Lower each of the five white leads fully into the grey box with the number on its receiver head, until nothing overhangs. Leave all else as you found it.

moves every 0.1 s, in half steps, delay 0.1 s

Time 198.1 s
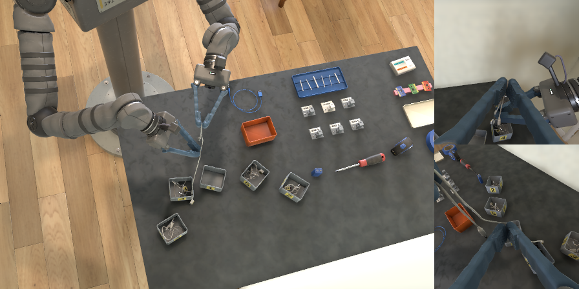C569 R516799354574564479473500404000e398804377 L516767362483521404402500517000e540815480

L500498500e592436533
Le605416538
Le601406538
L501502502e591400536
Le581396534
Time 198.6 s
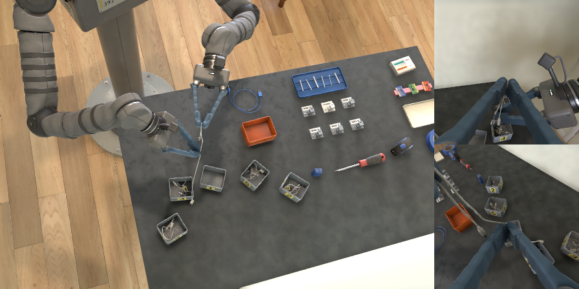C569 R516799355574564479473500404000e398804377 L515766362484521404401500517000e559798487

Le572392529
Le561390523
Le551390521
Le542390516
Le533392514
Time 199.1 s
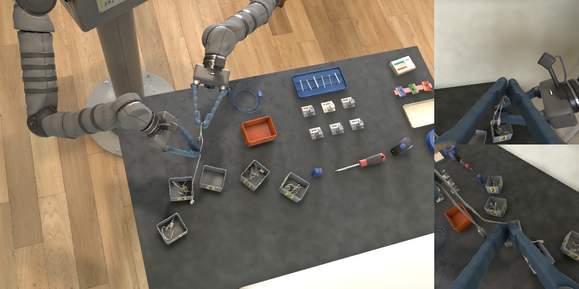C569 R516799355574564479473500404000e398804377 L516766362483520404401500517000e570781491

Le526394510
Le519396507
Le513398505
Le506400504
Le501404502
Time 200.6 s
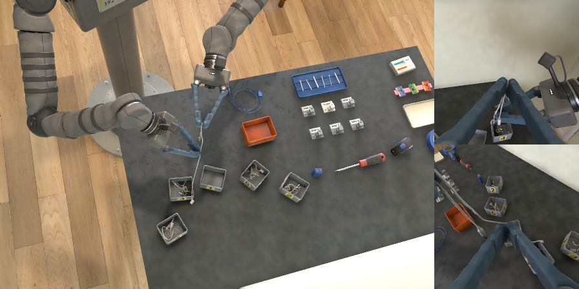C569 R516800354574564479473500404000e398804377 L516766362483521404402500517000e571728491

R501488462499500498500 L521496449504500498500
R501484449498500496500 L530494430506502499500
R502482437498502495500 L537494417506502499500
R503480433499502492500 L539492412506502499500
R503476433499500492500 L541492411505500498500
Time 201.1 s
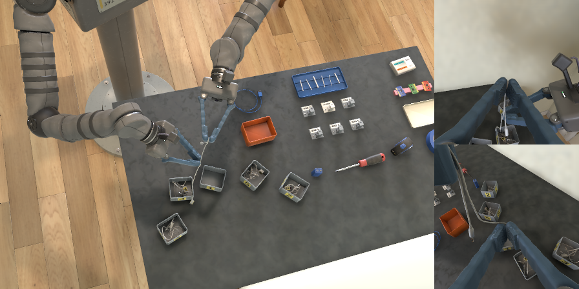C569 R516797345575562479473500404000e399802376 L521766350482524405402500519000e567725485

R502472436499500492500 L539488412505500498500
R501464445497500493500 L540484423506500499500
R503450457497500493500e513480490 L537476437506500499500
R501434473497500493500e514476487 L536466453506500499500
R500422485499500492500e515470484 L532456464505500498500
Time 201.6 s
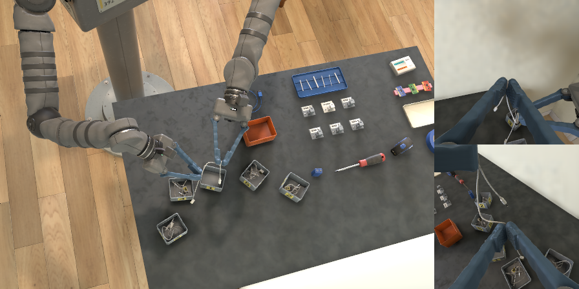C569 R517789333579558478473500404000e400798374 L529763333481528406402500519000e559722474

R500414491497502493500 L532452473505500498500
R500412496499500492500 L531450475505498498500
R500412496497500493500 L533452476508498499500
R500410496498500490500 L531450475
R500410496498500490500 L531450475508500499500
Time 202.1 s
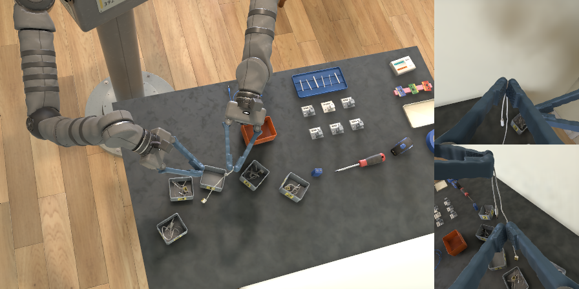C569 R517771332582553477473500404000e403791370 L536753327482533407402500519000e550714469

R500414496498500490500e517464488 L531454477
R500420496497500493500e517466490 L528466479508498499500
R501430497498500495500 L520490482508498499500
R501448497 L509528487512498497500e485516476
R499468498500500496500 L499566492514500496500e495528478
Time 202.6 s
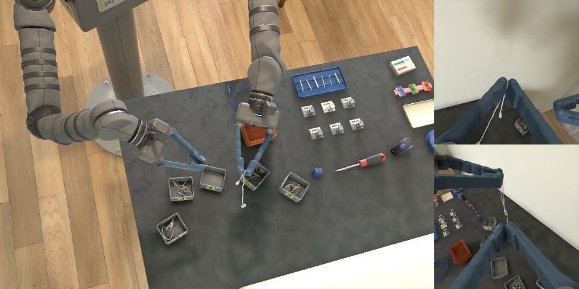C569 R517754331584548476473500404000e406783367 L542746322482538409402500519000e542709464

L488600497515500495500e496532477
L476612500516500497500e490526478
L459608507516498497500e483512481
R500500500 L443598515516498497500e476496485
L424580521514500496500e466480487
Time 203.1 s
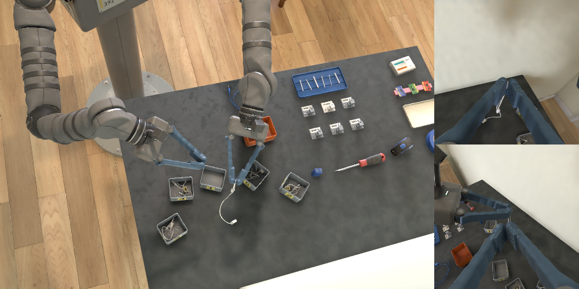C569 R517752331585547476473500404000e407781367 L536768323484549415402500519000e539714459

L415568525514500496500
L419558524513500499500
L435546521513500499540
L456530513
L475516507
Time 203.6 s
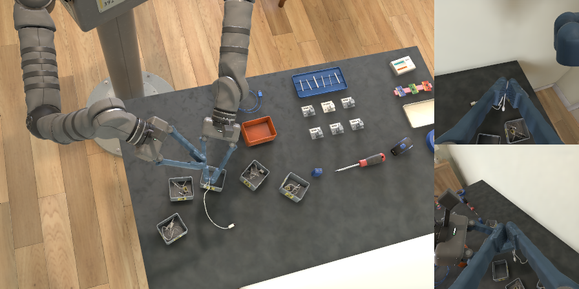C569 R517752331585546476473500404000e407781367 L521780327484557419402500519008e531709457

hold
L497502503502500499518
L498502510
L496502521
L497504543
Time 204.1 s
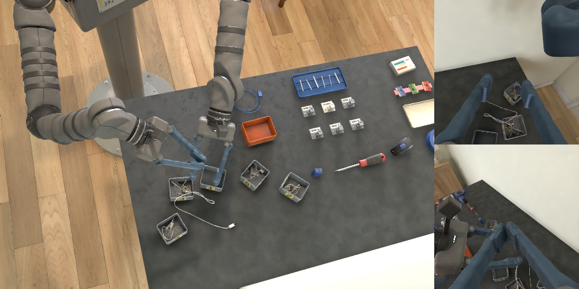C569 R517752331585546476473500404000e407781367 L519780328485558420402500519050e530709456

L497504561
L494504573502500499500
L493506571
L493504553
L498504534503502501500
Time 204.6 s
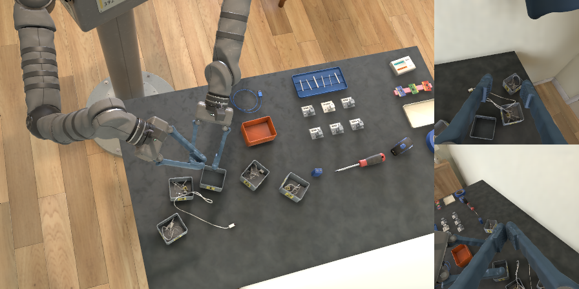C569 R517752331585546476473500404000e407781367 L518781342485558420402501519050e536701466

hold
hold
hold
L500500500
hold
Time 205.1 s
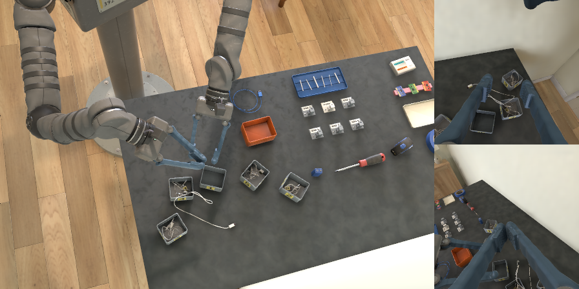C569 R517752331585546476473500404000e407781367 L518782344484559421402500519050e537700467

hold
hold
hold
hold
hold
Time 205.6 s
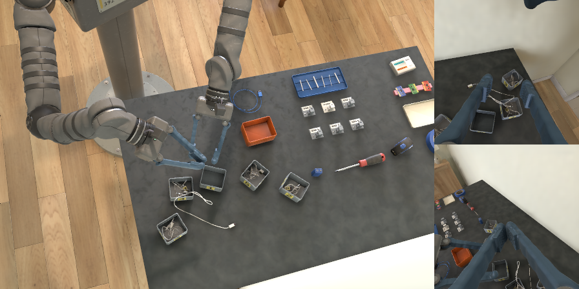C569 R517752331585546476473500404000e407781367 L518782344484559421402500519050e537700467

hold
hold
hold
hold
hold
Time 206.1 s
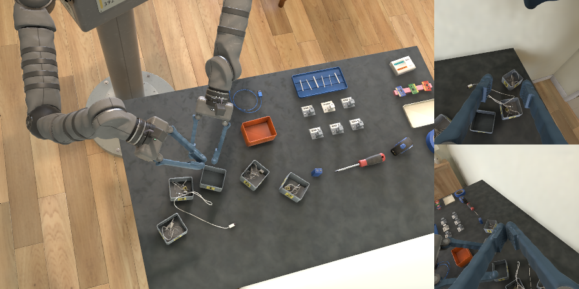C569 R517752331585546476473500404000e407781367 L518782344484559421402500519050e537700467

hold
hold
hold
hold
hold
